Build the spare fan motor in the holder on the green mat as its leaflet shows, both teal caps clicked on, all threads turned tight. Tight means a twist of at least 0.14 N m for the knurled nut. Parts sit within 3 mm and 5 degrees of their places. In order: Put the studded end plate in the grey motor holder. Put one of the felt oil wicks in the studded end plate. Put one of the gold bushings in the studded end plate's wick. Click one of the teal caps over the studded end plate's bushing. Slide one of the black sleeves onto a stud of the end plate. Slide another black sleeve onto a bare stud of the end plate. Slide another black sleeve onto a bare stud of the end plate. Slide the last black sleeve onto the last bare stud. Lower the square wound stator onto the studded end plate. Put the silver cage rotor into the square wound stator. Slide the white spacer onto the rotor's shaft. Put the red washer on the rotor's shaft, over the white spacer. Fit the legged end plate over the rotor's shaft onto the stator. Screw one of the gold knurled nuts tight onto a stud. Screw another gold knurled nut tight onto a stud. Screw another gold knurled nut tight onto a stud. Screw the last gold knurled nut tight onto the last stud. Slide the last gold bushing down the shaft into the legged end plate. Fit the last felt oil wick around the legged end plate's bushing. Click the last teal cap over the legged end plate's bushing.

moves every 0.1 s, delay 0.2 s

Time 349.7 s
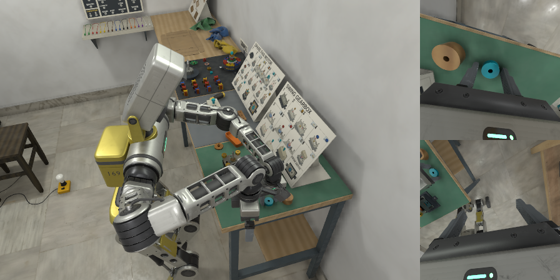C541 R516689377500600500500500400110e454636341 L547758443500600500404500472050e507691502

L500500500500500500460
L500500500500500500490
L500500500500500500490
L500500500500500500490
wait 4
L500490500
L500478500
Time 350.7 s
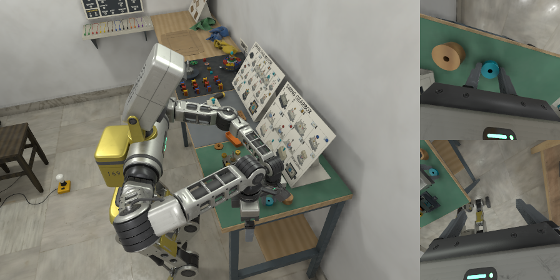C541 R516689377500600500500500400110e454636341 L547758443500600500404500472037e507691502

L498463503
L493454508500501500500
L484455519
L475462529500501501500
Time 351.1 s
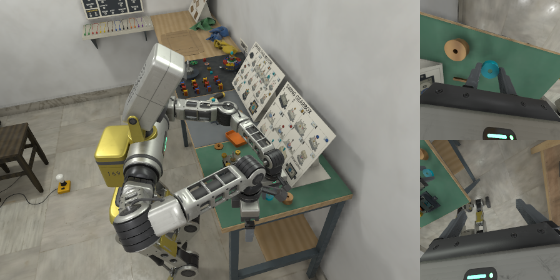C541 R516689377500600500500500400110e454636341 L546746444501600500404500472037e507686504

L470467535500501501500
L468469537500501501500
L467470538
L467470538501502501500
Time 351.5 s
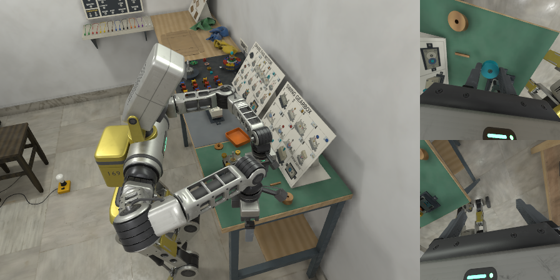C541 R516689377500600500500500400110e454636341 L535729457501600500404501474037e507677521

L467470538
L468471537500501501500
L471475534500501501500
L476481528
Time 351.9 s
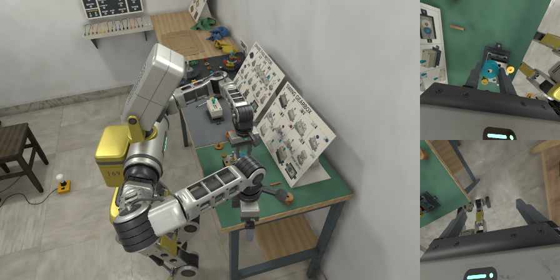C541 R516689377500600500500500400110e454636341 L520716473501600500403501476037e501671540

L486493516501501501500
L495504506e496499506
L499506501500500501500
hold
